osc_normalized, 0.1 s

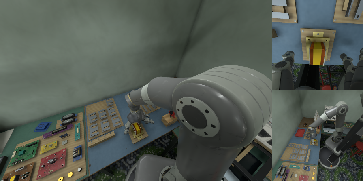R 330 230 74, -10 -9 -99, 60 -80 1, 150, tips 0 -88 178, 30 124 158, 0 85 180, -30 123 158. Base. Camera 21 173 735, 72 14 -68, 20 -98 0

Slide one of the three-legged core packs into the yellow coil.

[0.000, 0.000, 0.000, 0.000, 0.000, 0.000, -1.00, 0.000, 0.000, 0.000, 0.000, 0.000, 0.000, 0.000, 0.000, 0.000, 0.000, 0.000, 0.000, 0.000, 0.000, 0.000]
